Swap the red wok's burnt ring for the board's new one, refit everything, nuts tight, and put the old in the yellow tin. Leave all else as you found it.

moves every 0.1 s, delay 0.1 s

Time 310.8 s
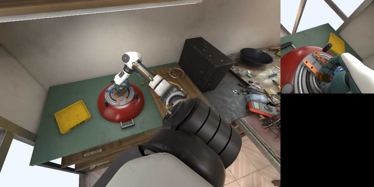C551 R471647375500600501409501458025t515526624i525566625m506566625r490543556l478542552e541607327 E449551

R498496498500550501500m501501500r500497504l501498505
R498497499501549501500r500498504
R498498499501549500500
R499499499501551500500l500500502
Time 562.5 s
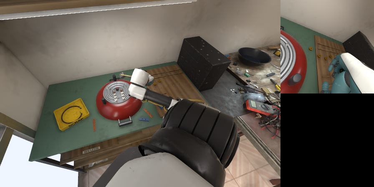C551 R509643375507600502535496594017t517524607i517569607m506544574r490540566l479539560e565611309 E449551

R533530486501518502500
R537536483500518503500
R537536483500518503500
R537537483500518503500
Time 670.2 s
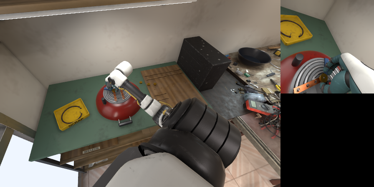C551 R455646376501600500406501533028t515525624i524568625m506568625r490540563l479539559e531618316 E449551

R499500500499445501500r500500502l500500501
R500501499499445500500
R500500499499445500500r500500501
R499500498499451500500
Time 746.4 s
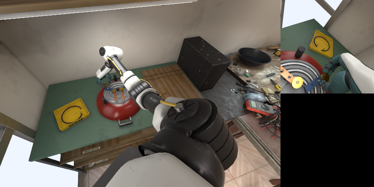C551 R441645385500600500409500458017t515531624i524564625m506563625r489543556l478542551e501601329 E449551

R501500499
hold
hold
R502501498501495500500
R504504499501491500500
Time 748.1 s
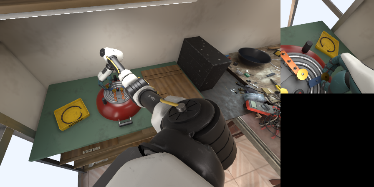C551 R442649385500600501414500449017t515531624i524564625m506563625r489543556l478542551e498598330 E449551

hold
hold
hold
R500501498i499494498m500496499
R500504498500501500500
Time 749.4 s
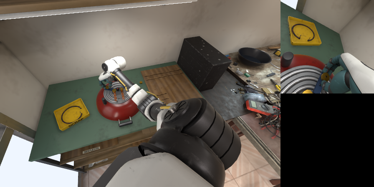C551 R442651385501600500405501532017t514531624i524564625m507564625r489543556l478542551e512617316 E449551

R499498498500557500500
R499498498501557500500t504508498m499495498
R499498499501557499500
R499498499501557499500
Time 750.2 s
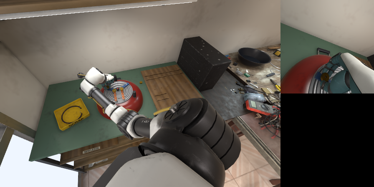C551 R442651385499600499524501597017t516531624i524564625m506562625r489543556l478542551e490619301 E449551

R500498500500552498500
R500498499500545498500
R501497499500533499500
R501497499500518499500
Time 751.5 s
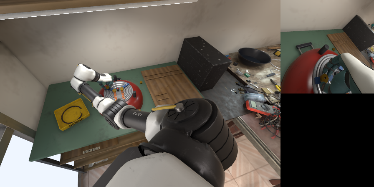C551 R442649385500600499560501580023t514527624i524565625m506565625r489543556l478542551e482612304 E449551

R500496499501444500500i500502500m500502500r500499502l500500503
R500496499501443500500r500498506l501498505
R500497499500443500500r500499504l501499503
R500497499500442500500t501499500m501501500r501497504l501498504
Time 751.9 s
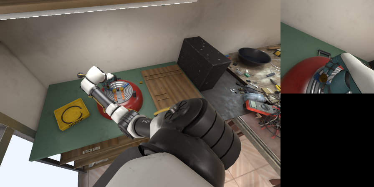C551 R442649385501600500488500599026t514526624i524567625m506568625r490541560l478540555e497621302 E449551

R500498498500442500500r500498503
R500499498500443501500r500499503l501499503
R499500498499443501500i500501500
R499500499499443500500r500501502l500500501
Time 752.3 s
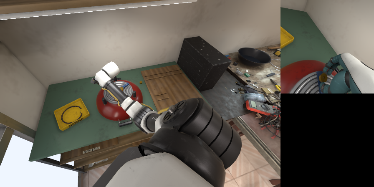C551 R442649385501600501420500560028t515525624i524568625m507568625r490539564l479539559e511619313 E449551

R499499499499444500500
R500499499499446501500
R500499499499449501500
R500500499499456501500
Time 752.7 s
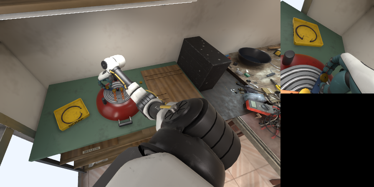C551 R442650385501600501401501488028t515525624i524568625m507568625r490540565l478539559e506608325 E449551

R500499498499464500500
R500498497500479500500
R500497497500492500500
hold
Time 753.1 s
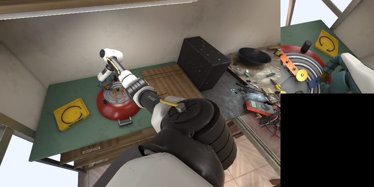C551 R442650385500600500414500449028t515525624i524568625m507568625r490540566l478539559e498598330 E449551

hold
Ri500501500m500499500
Rt500504500i500491500m500495500
hold
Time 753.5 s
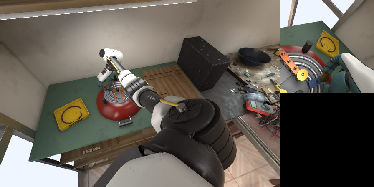C551 R442650385500600500414500449028t515525624i524568625m507568625r490540566l478539559e497598330 E449551

R500498498500501500500t500504500i500497500m500495500
Rt500499500m500495500
R501498498500502500500t500503500i499499500m500499500
R501498498500503500500t500509498i499495499m499498498r500501498l500501498
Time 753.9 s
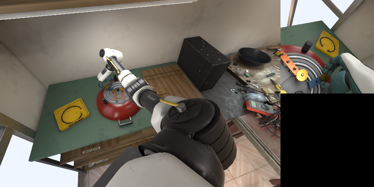C551 R442650385500600500414500450021t515527624i524563625m507562626r490540566l478539559e498598330 E449551

R501498498501508500500t501508498i499496499r500500497l501500497
R500498498501515500500t501506498m500498499r500500497l501501497
R500498498500529500500t501507498i499496499r500500497l501501498
R500498499500542500500t502509498m500497499r500500497l501501498
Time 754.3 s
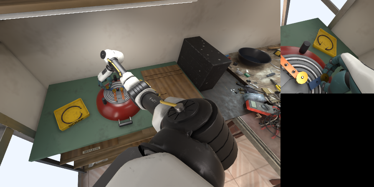C551 R442650385500600500407500464018t515529624i523562625m506563625r490540562l479540556e504605327 E449551

R501498498500550500500r500500497l500500498
R500498498500552500500t502511497i499494498m500495498r500500497l500500498
R500499498500554500500t502512497i499492498m500494498l500500498
R499499498501555500500r500501498l500501498
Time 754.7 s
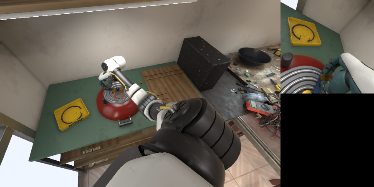C551 R442650385501600500405501531018t515530624i523562625m506563625r490540559l479540554e511618315 E449551

R500498498501556500500r500501498l500501498
R500498499500557500500
R500499499500557499500r500501499l500501499
R500499499500556499500
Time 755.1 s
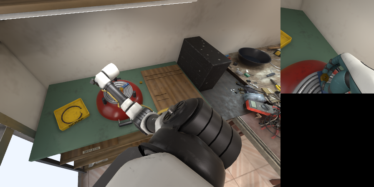C551 R442650385499600499455500589017t515530624i524562625m507562625r490541557l478541551e501622303 E449551

R500499499500556499500
R500498499500556499500r499501499
R500498498500556499500
R500498498500556499500
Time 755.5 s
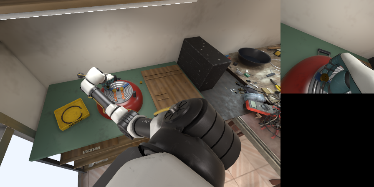C551 R442650385500600499531501595017t515530624i524562625m506562625r490542556l478542551e485615303 E449551

R500498498500550499500
R501498498500541500500
R501498498500527500500
hold
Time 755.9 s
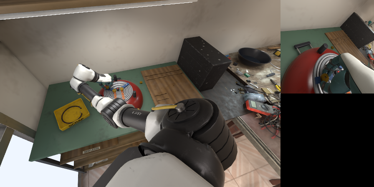C551 R442650385500600500582500557017t515530624i524562625m506562625r490542556l478542551e474600309 E449551

hold
R501498498500500500500
hold
R501498498500499500500t501508498i499495499m500497499
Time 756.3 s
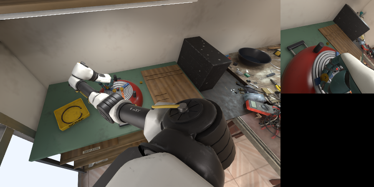C551 R442650385500600499585500553017t515530624i524562625m506562625r490542556l478542551e473599310 E449551

R500497499500495500500t500502500i500499500m500499500
R500496499500488500500t500498500i500501500m500502500
R500496498500475500500t500497500i500503500m500504500
R500496498500463500500t500497500i500504500m500504500
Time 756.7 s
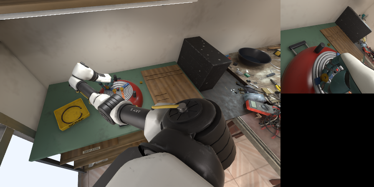C551 R442650385500600499578500562021t515527624i524563626m507563625r490542556l478542551e476605307 E449551

R501497498500454500500t500498500
R501496499501447501500
R501496499501443501500i500502500m500501500r500500503l501498503
R500496499500443500500m500501500r500499504l500499503
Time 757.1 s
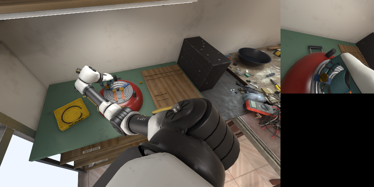C551 R442649385500600499523501597026t515525624i524567626m507567625r490542556l478542551e491619301 E449551

R500496499500443500500m500501500r500498507l500498505
R499497499500443500500m500501500r500500504
R500498498500442501500r500500504
R500500498500443501500l501500502
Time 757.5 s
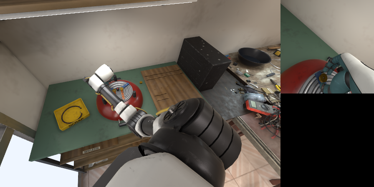C551 R442649385501600500446501584028t515525624i524568626m507568625r490541562l478539556e506622307 E449551

R500500499500443501500r500500502
R500500499499444500500r500500502l501500502
R500499499499446500500
R500500499499447501500r500499501l500500501
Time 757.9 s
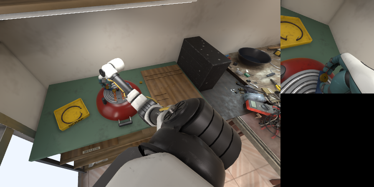C551 R442650385501600501402501521028t515525624i524568626m507568625r490541565l479539559e511614320 E449551

R500499499499450501500
R500499499499457500500
R500499498500467500500
R500498497500482500500
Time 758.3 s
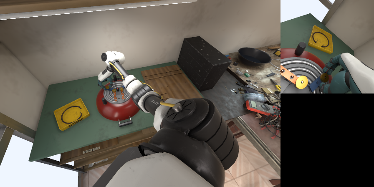C551 R442650385500600500409500458028t515525624i524568626m507568625r490540566l478539559e499600329 E449551

hold
R501498498500499500500
hold
R500498499
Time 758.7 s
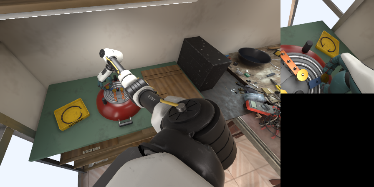C551 R442650385500600500414500449028t515525624i524568626m507568625r490540566l478539559e498598330 E449551

hold
Rt500504500i500495500m500497500
Rt500505500i500494500m500495500
Rt500505500i500493499
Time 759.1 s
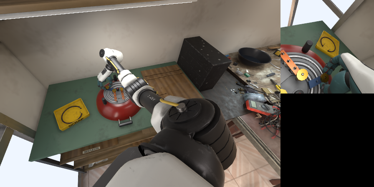C551 R442650385500600500414500449024t515527624i524566626m507567625r490540566l478539559e497598330 E449551

R501498498500501500500t500499500m500495500
Rt500502499i500498499m499500500
R500498498500502500500t501508498i499496499m500498499r500500499l501500499
R500498499500503500500t501514497i499494499m500496498r500500497l501500497
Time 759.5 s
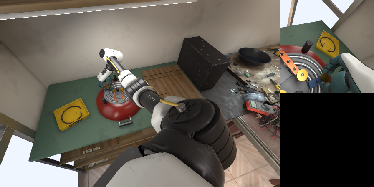C551 R442650385500600500414500450020t515528624i524562625m506563625r490540566l478539559e498598330 E449551

R500498499500507500500t501515496i499493498m500494498
R500497498501512500500r500500497l501500497
R500498498501525500500t501514496i498492498m499494498r500500497
R500498499500538500500t502514496m499493497l500500498
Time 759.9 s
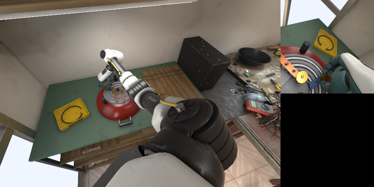C551 R442650385500600500408501462017t514530624i524561625m506563625r490540562l479539556e503605327 E449551

R500498499500547500500r500500497l500500498
R500498499500551500500
R500498499501553500500r500501497l500501498
R500498499501555500500
